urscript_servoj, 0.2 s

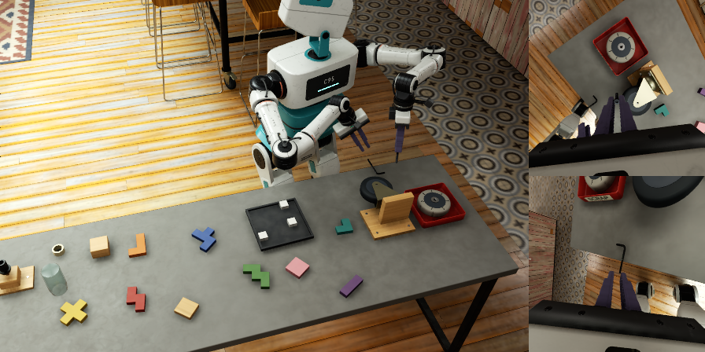R joints 79 20 -82 130 -114 77 124, 314 75 948, 18 46 -87, -21 -85 -49, 15. L joints 107 23 -85 90 -81 97 115, 485 70 1072, 14 -2 -99, 72 -69 11, 12. Torso joints 353. Base. Camera 1441 -1108 2342, -60 38 -70, 54 84 0
servoj([1.3792, 0.3513, -1.4245, 2.2661, -1.9862, 1.3515, 2.1597]) # right
rq_move(225) # right
servoj([1.8721, 0.3992, -1.4904, 1.5742, -1.4090, 1.6964, 2.0056]) # left
rq_move(231) # left
set_torso([0.353])
set_base([0.000, 0.000, 0.0000])

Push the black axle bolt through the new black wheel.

servoj([1.3091, 0.3482, -1.4651, 2.2521, -2.0472, 1.3073, 2.1794]) # right
servoj([1.8601, 0.2195, -1.5078, 1.3545, -1.3788, 1.7091, 2.1538]) # left
rq_move(241) # left
set_base([0.000, 0.000, 0.0002])
